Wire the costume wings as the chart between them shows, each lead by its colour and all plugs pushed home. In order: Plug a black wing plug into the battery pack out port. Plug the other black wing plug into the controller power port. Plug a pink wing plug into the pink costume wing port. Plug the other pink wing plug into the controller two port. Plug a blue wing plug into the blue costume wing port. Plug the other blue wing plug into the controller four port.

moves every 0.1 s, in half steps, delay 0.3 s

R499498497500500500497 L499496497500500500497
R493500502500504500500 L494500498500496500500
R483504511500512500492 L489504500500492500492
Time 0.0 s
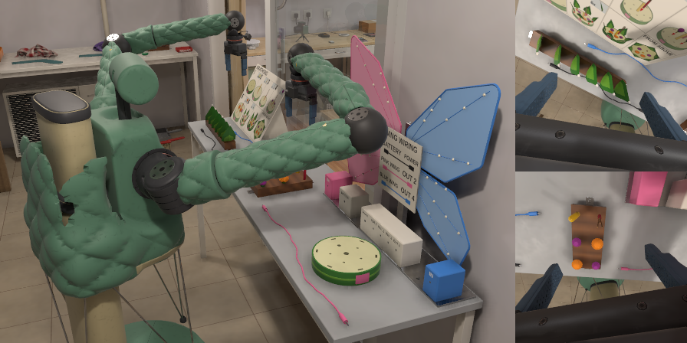C526 R535658681500600500559500419110e563624560 L476650822500600500559500419110e352616802

R470508523500524500500 L480510503500486500500
R459512534500532500494 L472514506498480499494
R451514539500538500500e499482553 L467518509499476497500
R449516538502540501495e496480554 L465518508499476497495
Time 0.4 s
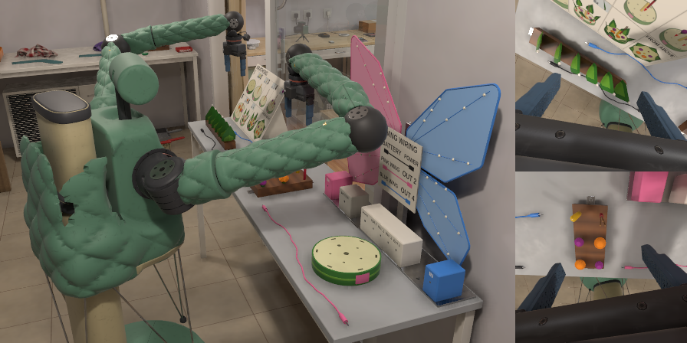C526 R534659682500600500555500417102e563623562 L475651822500600500561500421102e351617802

R449516538503540499500e496482556 L466518506500476500500
R451518539503540499494e496484561 L467518507500476500494
R452518537500538500500e495484562 L467520507499476497500
R451520539500538500495e493482564 L467522509499476497495
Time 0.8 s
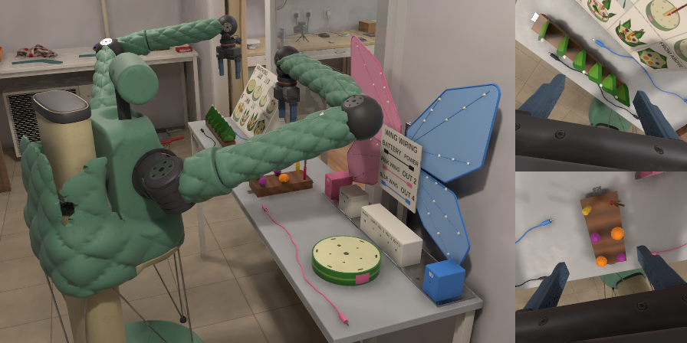C526 R523663691500600500529500404091e563619571 L468656825501600499574498433091e345621803

R448522540502538501500e492486565 L464526510498476499500
R448524540502540501494e490488565 L467528509500476500494
R452526537502538501500e490490565 L467530507501476498500
R452528537500538500495e487488568 L467532507501476498495
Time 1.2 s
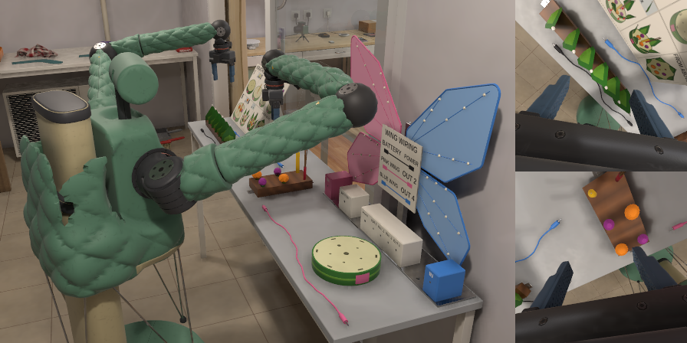C526 R514667699500600499505499400080e561614582 L462660826503600499583497445080e337625803

R450528541500540500500 L465532508499474497500
R451530539502538501494 L467534509498476499494
R451530539502538501500 L467538509498476499500
R451532539502540501495e479490571 L467540507501476498495
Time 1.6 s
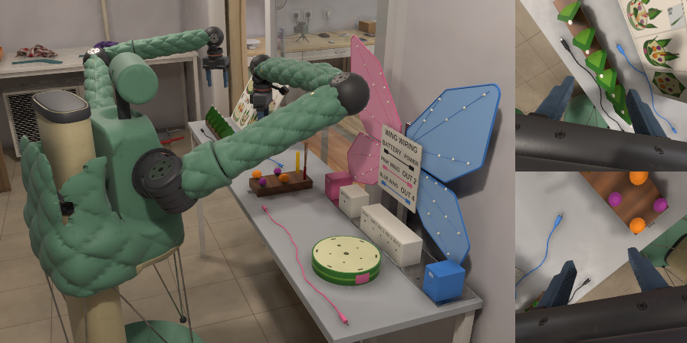C526 R502673709500600499473499404069e558610594 L454668829504600499593496463069e330630803

R451534539500540500500 L467540507501476498500
R449534538501538498494 L465538508501476498494
R448536540502538501500 L467540509501474498500
R451534539502538501495 L467542509501476498495
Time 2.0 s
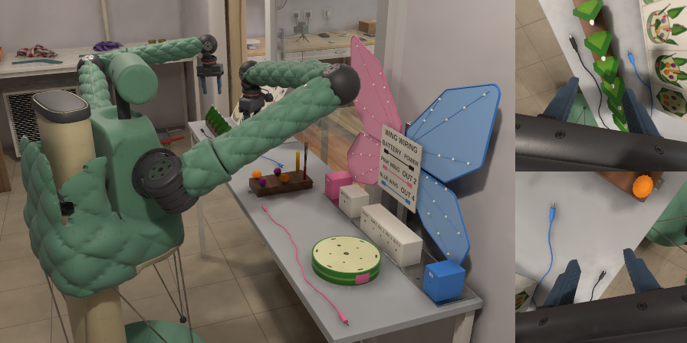C526 R492681718500600500447500415058e554607607 L447677831505600499598495480058e323637803

R452536537502540501500e468494573 L467542509501476498500
R451536539500540500495 L467542509499476497495e477542498
R450538541500540500500 L465544508499476497500e475546497
R450540541502538501495 L466548511501476498495e478538496
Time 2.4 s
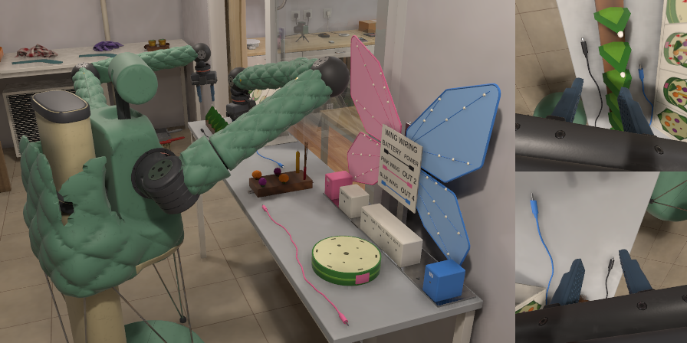C526 R482688727500600500425500433047e549605621 L440686834507600500600493497047e316645802

R452544535503536499500 L469548509501476498500
R458546531503534499500 L472550506500478500500
R467548526500526500500 L477548504500484500500
R479544516500516500500 L484544502502490501500
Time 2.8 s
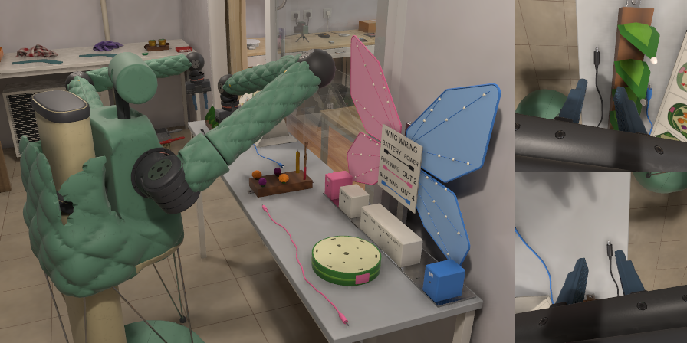C526 R472697736500600500410500457037e541602635 L433696837508600501599492515037e309654800

R489530506502508501500 L494530500
R498512499 L499510497500498500500
R499500497 L500498496
hold
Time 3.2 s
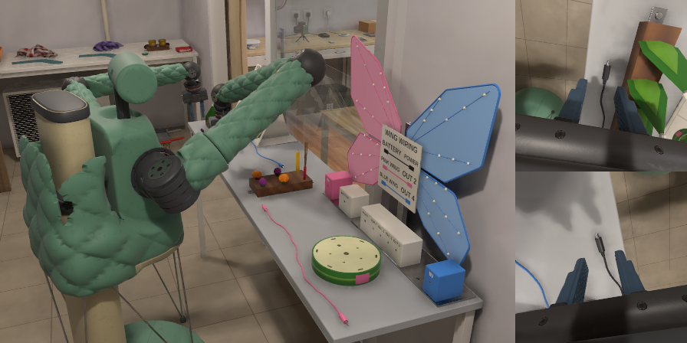C526 R466707741501600499404500473037e536604646 L429707838508600502596492525037e305659799

hold
hold
hold
R500496496 L500494496
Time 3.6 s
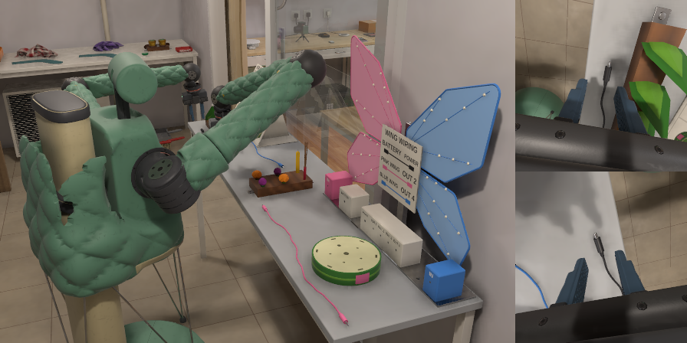C526 R465708741500600500404500473037e536605647 L429708838508600502596492525037e304659798

R500494494
L500494496
hold
hold
R500512500500498500491 L501510496501496498497
